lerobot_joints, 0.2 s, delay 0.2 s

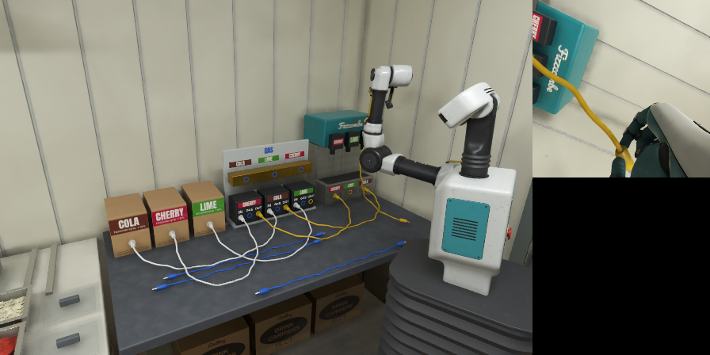R joints 89 10 98 -46 -101 -80, 416 -468 619, -4 -97 -23, 99 -6 8, 4, tips 18 33 107, 18 59 108, 7 45 62, -10 43 56, -22 42 51. Torso joints 297. Base. Camera -49 999 753, 56 -75 -35, -80 -60 0
{"j1.pos": 89.5, "j2.pos": 10.1, "j3.pos": 98.4, "j4.pos": -45.7, "j5.pos": -100.5, "j6.pos": -80.2, "grip.pos": 4, "thumb_x.pos": 18.1, "thumb_y.pos": 32.7, "thumb_z.pos": 106.7, "index_x.pos": 18.3, "index_y.pos": 58.5, "index_z.pos": 107.9, "middle_x.pos": 6.7, "middle_y.pos": 44.7, "middle_z.pos": 62.2, "ring_x.pos": -9.7, "ring_y.pos": 43.3, "ring_z.pos": 55.7, "little_x.pos": -21.7, "little_y.pos": 41.7, "little_z.pos": 50.8, "t1.pos": 297.5, "forward.pos": 0.0, "left.pos": 0.0, "turn_left.pos": 0.0}

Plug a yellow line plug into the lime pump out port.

{"j1.pos": 79.5, "j2.pos": 3.2, "j3.pos": 102.2, "j4.pos": -44.0, "j5.pos": -101.1, "j6.pos": -74.8, "grip.pos": 0, "thumb_x.pos": 18.0, "thumb_y.pos": 39.3, "thumb_z.pos": 104.1, "index_x.pos": 19.6, "index_y.pos": 49.9, "index_z.pos": 103.1, "middle_x.pos": 6.7, "middle_y.pos": 44.8, "middle_z.pos": 62.2, "ring_x.pos": -9.8, "ring_y.pos": 43.4, "ring_z.pos": 55.5, "little_x.pos": -22.0, "little_y.pos": 41.4, "little_z.pos": 51.3, "t1.pos": 297.5, "forward.pos": 0.0, "left.pos": 0.0, "turn_left.pos": 0.0}
